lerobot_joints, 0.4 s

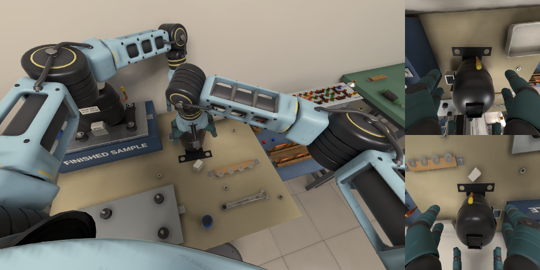R joints 82 -3 -82 87 -112 95 153, 429 116 961, 23 3 -97, -39 92 -6, 110, tips 18 -64 131, 19 63 131, -19 63 131, -19 -63 131. L joints 95 26 -105 54 -67 89 -39, 573 190 947, -19 -14 -97, 43 -90 5, 110, tips 19 63 131, 19 -63 131, -19 -63 131, -19 63 131. Torso joints 689. Base. Camera 127 18 1380, 58 13 -81, 22 -97 0
{"right_j1.pos": 81.6, "right_j2.pos": -3.1, "right_j3.pos": -82.3, "right_j4.pos": 86.7, "right_j5.pos": -112.3, "right_j6.pos": 95.3, "right_j7.pos": 153.4, "right_grip.pos": 99, "right_thumb_x.pos": 18.2, "right_thumb_y.pos": -63.6, "right_thumb_z.pos": 131.2, "right_index_x.pos": 18.6, "right_index_y.pos": 62.8, "right_index_z.pos": 131.0, "right_middle_x.pos": -18.6, "right_middle_y.pos": 63.4, "right_middle_z.pos": 131.2, "right_ring_x.pos": -18.6, "right_ring_y.pos": -62.8, "right_ring_z.pos": 131.0, "left_j1.pos": 95.5, "left_j2.pos": 25.8, "left_j3.pos": -104.6, "left_j4.pos": 53.6, "left_j5.pos": -66.6, "left_j6.pos": 89.2, "left_j7.pos": -39.3, "left_grip.pos": 98, "left_thumb_x.pos": 18.9, "left_thumb_y.pos": 62.9, "left_thumb_z.pos": 130.8, "left_index_x.pos": 18.6, "left_index_y.pos": -62.9, "left_index_z.pos": 130.9, "left_middle_x.pos": -18.6, "left_middle_y.pos": -62.6, "left_middle_z.pos": 131.3, "left_ring_x.pos": -18.6, "left_ring_y.pos": 63.0, "left_ring_z.pos": 131.2, "t1.pos": 688.9, "forward.pos": 0.0, "left.pos": 0.0, "turn_left.pos": 0.0}

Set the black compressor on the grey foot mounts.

{"right_j1.pos": 80.2, "right_j2.pos": -4.1, "right_j3.pos": -83.9, "right_j4.pos": 85.9, "right_j5.pos": -113.9, "right_j6.pos": 93.2, "right_j7.pos": 153.3, "right_grip.pos": 99, "right_thumb_x.pos": 18.3, "right_thumb_y.pos": -63.5, "right_thumb_z.pos": 131.2, "right_index_x.pos": 18.6, "right_index_y.pos": 63.4, "right_index_z.pos": 131.6, "right_middle_x.pos": -18.6, "right_middle_y.pos": 62.6, "right_middle_z.pos": 131.1, "right_ring_x.pos": -18.6, "right_ring_y.pos": -63.2, "right_ring_z.pos": 131.6, "left_j1.pos": 95.2, "left_j2.pos": 25.9, "left_j3.pos": -104.7, "left_j4.pos": 53.8, "left_j5.pos": -66.9, "left_j6.pos": 88.5, "left_j7.pos": -39.3, "left_grip.pos": 99, "left_thumb_x.pos": 18.8, "left_thumb_y.pos": 63.1, "left_thumb_z.pos": 130.7, "left_index_x.pos": 18.6, "left_index_y.pos": -63.5, "left_index_z.pos": 131.4, "left_middle_x.pos": -18.6, "left_middle_y.pos": -62.6, "left_middle_z.pos": 131.3, "left_ring_x.pos": -18.6, "left_ring_y.pos": 62.6, "left_ring_z.pos": 131.2, "t1.pos": 688.9, "forward.pos": 0.0, "left.pos": 0.0, "turn_left.pos": 0.0}
